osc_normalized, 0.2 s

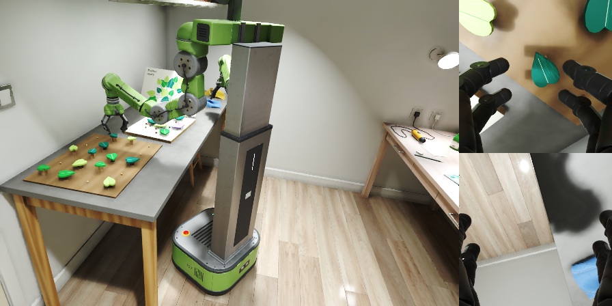R 410 -430 135, 0 1 -100, 97 24 0, 126, tips 18 -74 147, 18 74 147, -18 74 147, -18 -74 147. L 490 331 74, 0 0 -100, 34 94 0, 54, tips 18 35 146, 18 -35 147, -18 -35 146, -18 34 146. Base. Camera -816 1071 714, 53 -72 -45, -77 -63 10

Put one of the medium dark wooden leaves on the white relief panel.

[0.000, 0.000, 0.000, 0.000, 0.000, 0.000, -1.00, 0.000, 0.000, 0.000, 0.000, 0.000, 0.000, 0.000, 0.000, 0.000, 0.000, 0.000, 0.000, -0.062, 0.267, -0.005, -0.004, 0.003, 0.105, 0.14, 0.000, 0.000, 0.000, 0.000, 0.000, 0.000, 0.000, 0.000, 0.000, 0.000, 0.000, 0.000, 0.000, 0.000, 0.000]
